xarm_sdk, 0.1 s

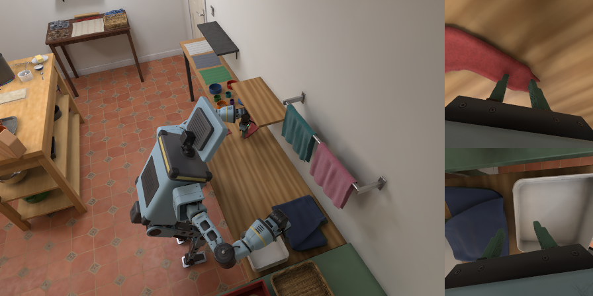R 477 -514 891, 15 0 -99, -97 -18 -14, 60. L 641 385 778, 0 0 -100, -72 -69 0, 42. Base. Camera 17 -1094 2349, 19 65 -73, 94 -33 -4
right.set_servo_cartesian([477.4, -514.0, 891.0, -171.8, -1.7, -79.8])
right.set_gripper_position(464)
left.set_servo_cartesian([641.2, 384.8, 778.2, -179.9, 0.3, -46.0])
left.set_gripper_position(325)
base.move(0.0, 0.0, 0.0)

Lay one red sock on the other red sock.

right.set_servo_cartesian([477.3, -514.0, 891.0, -171.8, -1.7, -79.8])
left.set_servo_cartesian([642.2, 385.0, 778.2, -179.8, 0.2, -46.0])
left.set_gripper_position(295)
base.move(0.0, 0.1, 0.0)
